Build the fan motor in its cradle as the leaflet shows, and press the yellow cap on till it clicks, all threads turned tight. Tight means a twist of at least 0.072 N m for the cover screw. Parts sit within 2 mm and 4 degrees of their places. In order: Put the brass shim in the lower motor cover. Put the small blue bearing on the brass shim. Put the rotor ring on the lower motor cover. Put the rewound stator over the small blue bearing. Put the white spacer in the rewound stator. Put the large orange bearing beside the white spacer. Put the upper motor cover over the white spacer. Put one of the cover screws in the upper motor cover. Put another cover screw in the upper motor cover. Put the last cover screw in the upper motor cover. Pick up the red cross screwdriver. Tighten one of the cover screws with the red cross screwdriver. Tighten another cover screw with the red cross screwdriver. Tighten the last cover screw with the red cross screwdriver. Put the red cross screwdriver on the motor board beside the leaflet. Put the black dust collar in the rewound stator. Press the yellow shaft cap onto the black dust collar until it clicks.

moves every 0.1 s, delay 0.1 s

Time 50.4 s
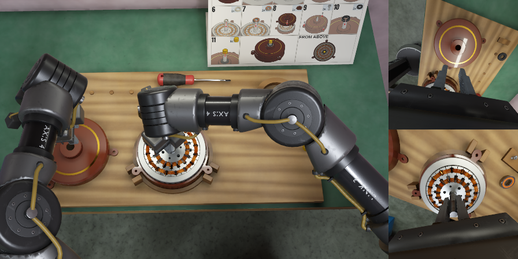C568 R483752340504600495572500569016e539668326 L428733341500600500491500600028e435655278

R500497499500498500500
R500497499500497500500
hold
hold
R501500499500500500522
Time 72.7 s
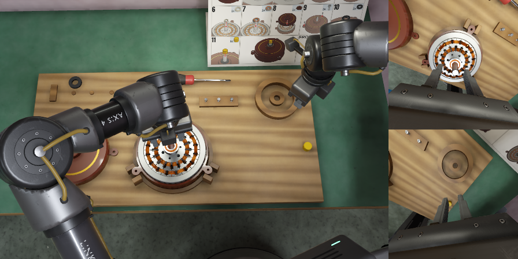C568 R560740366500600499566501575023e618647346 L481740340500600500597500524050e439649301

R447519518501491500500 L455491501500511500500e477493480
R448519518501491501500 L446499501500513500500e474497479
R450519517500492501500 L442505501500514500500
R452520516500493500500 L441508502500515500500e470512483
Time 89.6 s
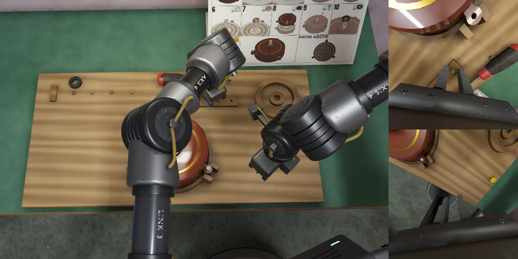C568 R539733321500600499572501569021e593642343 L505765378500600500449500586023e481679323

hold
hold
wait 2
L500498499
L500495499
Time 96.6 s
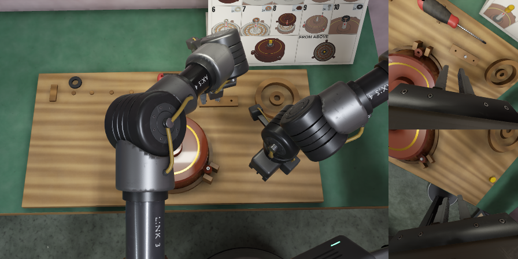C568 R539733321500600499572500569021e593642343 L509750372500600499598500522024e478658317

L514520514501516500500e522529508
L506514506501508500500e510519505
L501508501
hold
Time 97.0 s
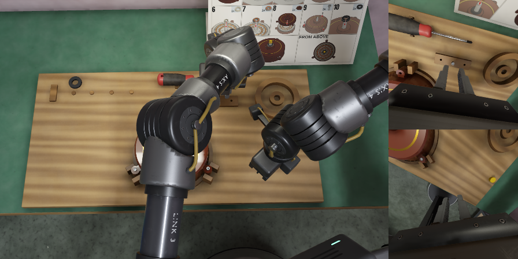C568 R539733321500600499572501569021e593642343 L514757378500600500600500501024e489671321

hold
hold
hold
hold
L499505501
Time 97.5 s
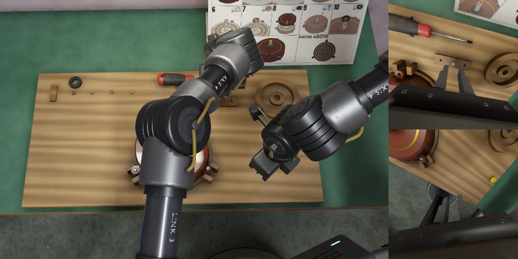C568 R539733321500600499572501569021e593642343 L514758377500600500600500501024e488671321

L499511502
L500516503
L500517503
L500514501
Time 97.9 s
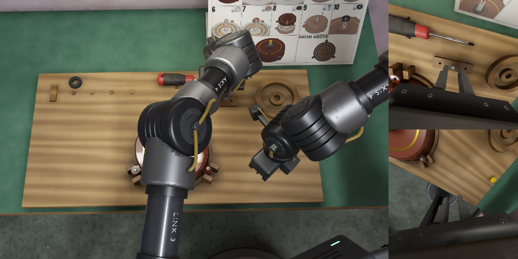C568 R539733321500600499572501569021e593642343 L514762378500600500600500501024e489674321

L500508500
hold
hold
hold
L500500500500500500476
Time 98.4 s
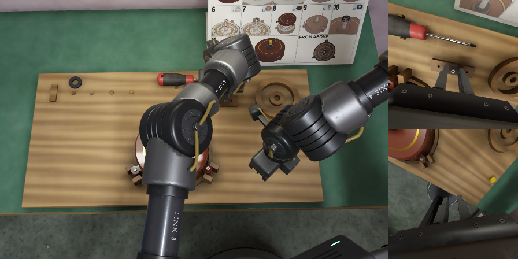C568 R539733321500600499572501569021e593642343 L514765379500600500600500501024e489677322

hold
hold
hold
hold
hold
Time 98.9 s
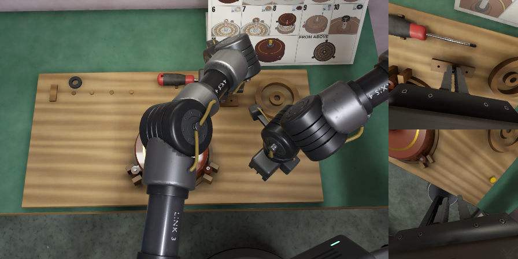C568 R539733321500600499572501569021e593642343 L514766379500600500600500502008e489677322

L500498500
L500495500
L500490500
L499485499
L495480498
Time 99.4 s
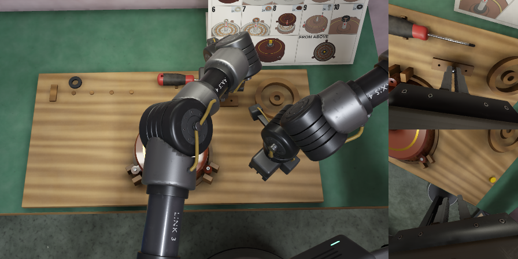C568 R539733321500600499572501569021e593642343 L514763379500600500600500501008e489676322

L489478496
L480477492
L470478488
L461480485
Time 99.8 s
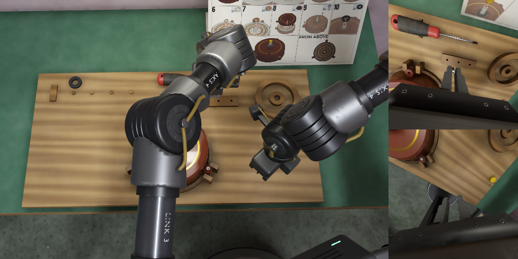C568 R539733321500600499572501569021e593642343 L508754376500600500600500501008e484669320

L456482483
L456486483
L459493484
L467500487
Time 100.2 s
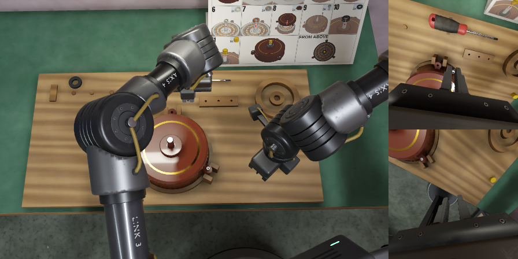C568 R539733321500600499572501569021e593642343 L491748370500600500600500502008e466660316

L476507490
L486510494
L495510498
L499506500
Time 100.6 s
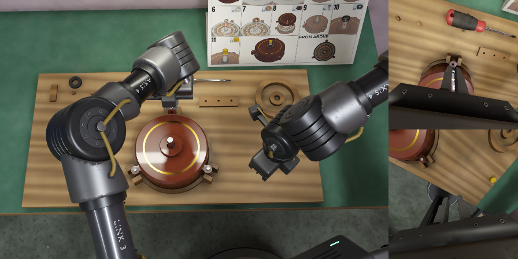C568 R539733321500600499572501569021e593642343 L483750366500600500600500501008e455660314

L500503500
hold
hold
hold
hold
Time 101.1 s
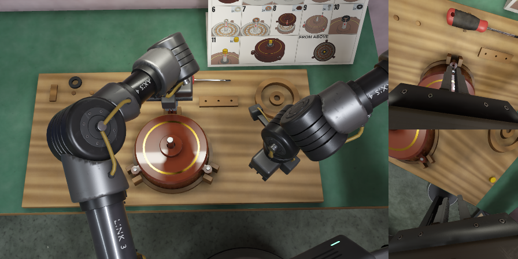C568 R539733321500600499572500569021e593642343 L482752366500600500600500502008e455661314

L501500500
L501502500
L501505499
L500508499
L500509500
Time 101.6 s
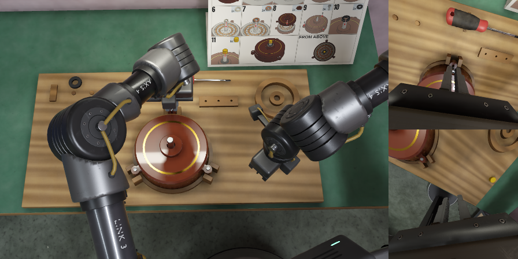C568 R539733321500600499572501569021e593642343 L483753366500600500600500502008e455661314

L500510500
L500510500
L500508500
L500506500
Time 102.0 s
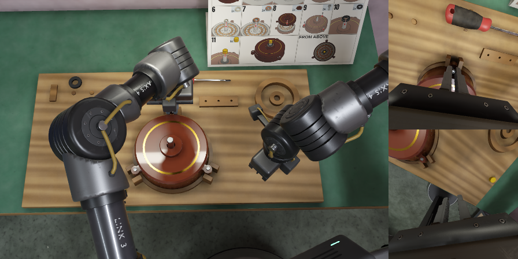C568 R539733321500600499572501569021e593642343 L483757366500600500600500501008e454664315

L500504499
L500503499
hold
hold
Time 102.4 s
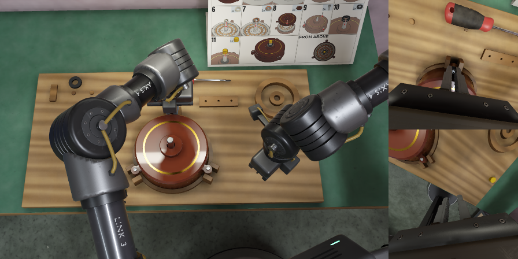C568 R539733321500600499572501569021e593642343 L483758366500600500600500501008e454665315

L500501499499500500513
hold
hold
L500501499500500500500
hold
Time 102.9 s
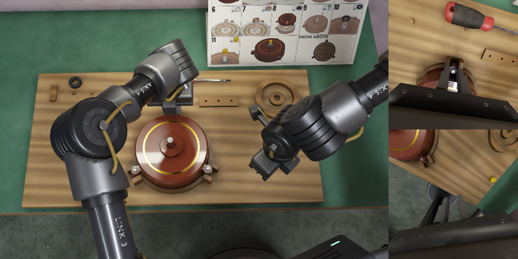C568 R539733321500600499572501569021e593642343 L483759366500600499600500501021e454665316

L500499500
R499500503501500500521 L500498500
R496502507501498501500 L500495500
R491504516501495502500 L500490500
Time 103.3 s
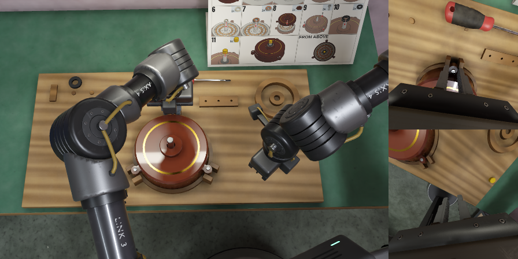C568 R539733322500600500572500569021e593642343 L483758366500600500600500502021e454665316

R485507526501492503500e498507504 L499484500500499500500
R479510536501489504500 L496480498500494500500
R474512541502486505500 L491478494500487500500
R472512546503485505500 L485478489500477500500
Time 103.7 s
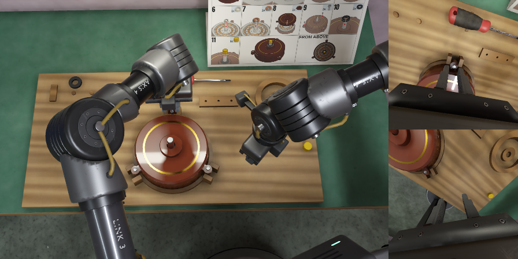C568 R532736333495600500563503578042e592645345 L482752366500600500600500507021e454662314

R472512547503485505500 L479479486500469500500e477487486
R471513548503485506500 L476480483500463500500
R471513547503484506500 L474481482500460500500
R472513547503484506500 L474482482499460500500e474489481
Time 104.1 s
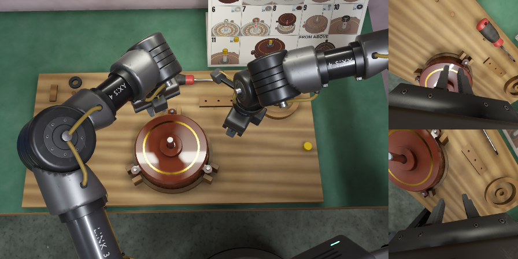C568 R520741352488599502545504589042e588652348 L473743360500600501587500549021e445657309

R472512547503485506500 L473482482499460500500e477485479
R471513547503485506500 L475482482500461500500e479486479
R471512547503485506500 L478484483500465500500e483486480
R472513547503485506500 L482487487499472500500e488488484
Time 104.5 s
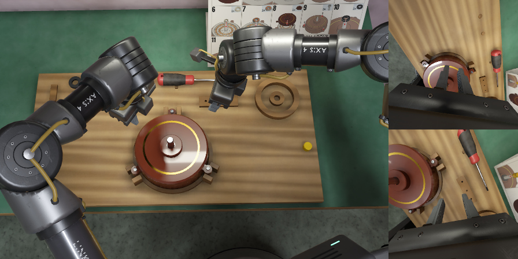C568 R509746371480598501524504597042e581659350 L463736353500600501548499588021e434652301

R472513546503485506500 L487491492499481500500
R475513541503486505500 L494495496499490500500
R479513534502489505500 L498498498500496500500
R485511524502492503500
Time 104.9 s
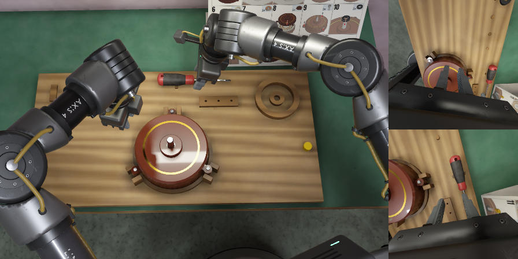C568 R498752388473596499504502600042e568669348 L458733350500600500526500597021e430649296

R492509513502496502500
R496505505501498501500
L501500500
hold
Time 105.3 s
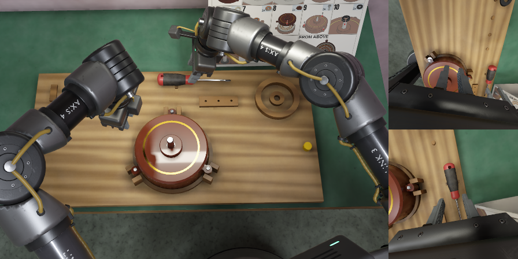C568 R495755393471596499498500600042e561676346 L458733349500600500525500597021e430649296

hold
hold
hold
R498505500
R496512501
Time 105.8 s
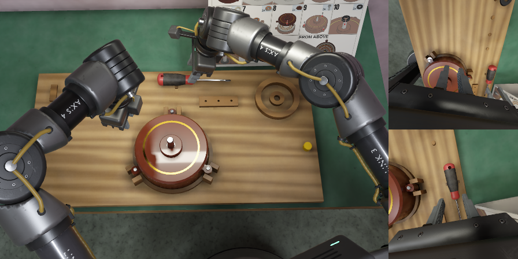C568 R495755393471596499498500600042e561676346 L458733350500600500525500597021e430649296

R493519502
R492522502
R492523501
R494520501
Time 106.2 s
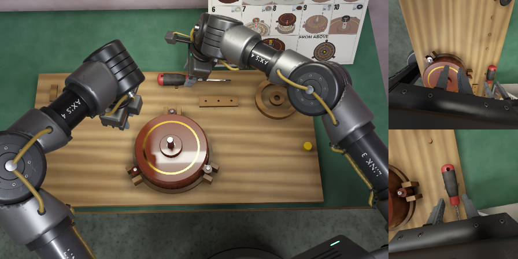C568 R492763394471596499498501600042e556682345 L458733350500600500526500597021e430649296

R496514500
R498508500
R499503500
hold
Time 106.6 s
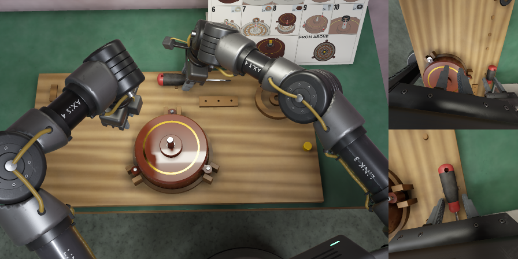C568 R491768394471596499498501600042e553688344 L458733350500600500526500597021e430649296

hold
R500500500500500500460
R500500500500500500460
R500500500500500500460
R500500500500500500460
hold
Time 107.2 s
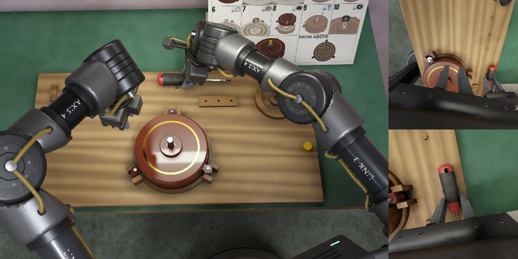C568 R491768394471596499498501600029e553688344 L458733350500600500526500597021e430649296

hold
R500499500 L500499500500500500531
R500497500 L502497500500499499500
R501493499 L504493500500499497500
R501485498500500501500 L507487500500498495500
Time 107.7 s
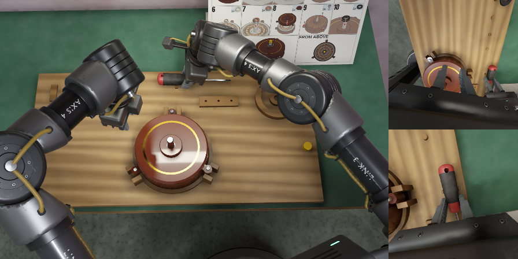C568 R491768394471596499498501600028e553688343 L459732350501600500525500597036e430649296

R502478497500500502500 L510481500500497493500
R506471493500500505500 L514476499500496491500
R510467488500500508500 L516474499499496489500
R514462482500500513500 L517474500499495489500
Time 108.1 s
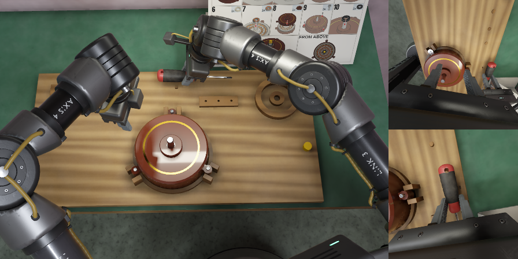C568 R491760393468595499498500600028e559681346 L462726350510599500521497598052e429647293

R516459476499500516500 L517476501499495489500
R518458473499500518500 L517479500499496489500
R518458472499499518500e573487510 L516480500499496488500
R514463471499499519500e566495506 L515483500499495488500
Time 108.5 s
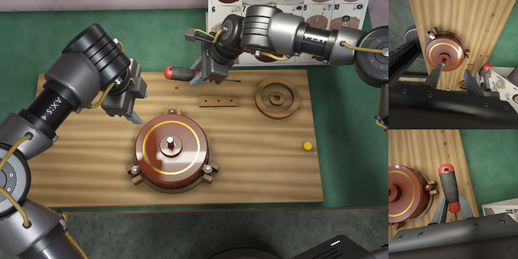C568 R497747385453588500499500600028e587670355 L468717350523597500515496599052e427646291

R509468469499499519500 L515485500499495488500
R502477466499500519500 L516488500498496488500
R497484464499500519500 L516490500498496488500
R492489462499499520500 L516493500498496488500
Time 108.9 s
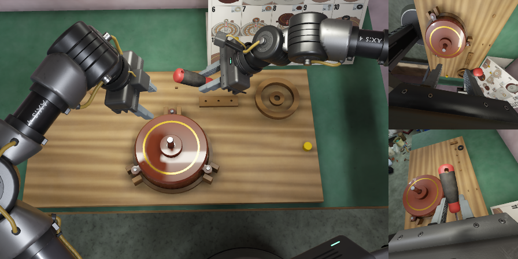C568 R501731372429571499498499600028e611670356 L475709350541591501507496600052e423649290

R489491462499499520500 L515494500498496489500
R489493464499499518500 L513495500498496490500
R492494469499500516500 L512496500498497491500
R494496477499500512500 L509498500499498493500
